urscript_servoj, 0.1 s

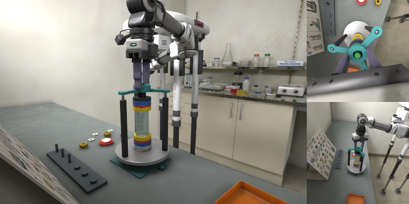R joints -80 104 80 77 78 102 72, 685 378 247, 1 0 -100, -95 -32 0, 48. Torso joints 676. Base. Camera 1077 737 302, -76 -61 -20, -63 78 0
servoj([-1.3993, 1.8095, 1.4025, 1.3375, 1.3697, 1.7794, 1.2614])
rq_move(145)
set_torso([0.676])
set_base([0.000, 0.000, 0.0000])

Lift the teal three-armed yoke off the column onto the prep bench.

servoj([-1.3846, 1.8450, 1.3811, 1.3022, 1.3468, 1.8135, 1.2693])
rq_move(163)
